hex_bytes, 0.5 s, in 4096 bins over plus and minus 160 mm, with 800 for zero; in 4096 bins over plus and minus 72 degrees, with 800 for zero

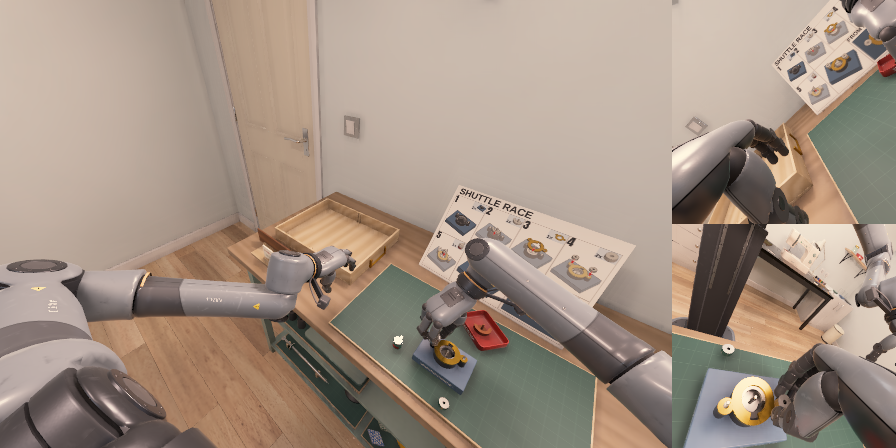R 242 564 342, 0 100 -1, -95 0 -30, 11, tips 16 34 123, 25 60 124, 6 62 124, -13 40 64. L 7 515 484, 13 94 32, -64 33 -69, 69, tips 16 -4 124, 27 -89 125, 6 -89 125, -13 -40 67. Camera 1440, 0 57 82, 100 0 0

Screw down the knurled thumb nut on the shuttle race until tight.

80780D804800805C27FFF81386D7C37FF7C37EA8007BF7D87FF8077CA7FF801800800800800477800800800800800800800800800800800800
